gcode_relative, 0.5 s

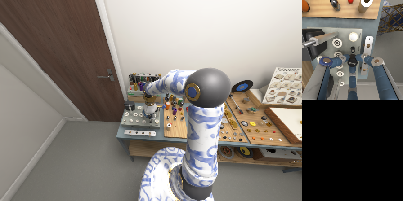R 416 184 1000, 0 -1 -100, -88 48 0, 18, tips 0 -17 146, 14 9 146, -16 9 146. Base. Head 3 48. Camera 19 156 1613, 67 4 -74, 5 -100 0

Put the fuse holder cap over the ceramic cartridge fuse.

G91 G1 X-0.3 Y-0.5 Z-8.7 A0.3 B-0.2 C0.2 S3.3
M100 (index) 0.2 -1.5 -0.5
